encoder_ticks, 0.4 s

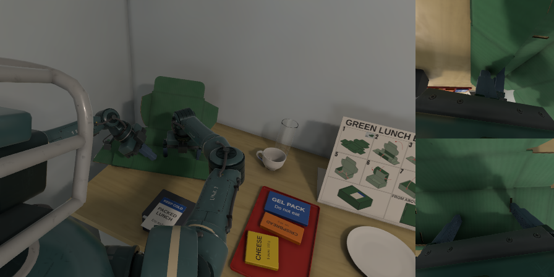R joints 87 20 -99 47 -91 68 -155, 668 -200 17, 25 1 -97, 5 -100 0, 109. L joints 80 0 -83 38 -69 59 -74, 614 -97 50, 8 -66 -75, 97 -12 21, 0. Torso joints 375. Base. Camera -162 -225 719, 80 -6 -59, -1 -100 9
3038,2280,919,2587,1012,2818,288,109,2953,2047,1107,2485,1264,2722,1208,0,375,0,0,2048

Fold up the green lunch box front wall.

3015,2263,914,2553,1015,2811,268,110,2951,2026,1110,2434,1265,2730,1185,0,374,0,0,2048
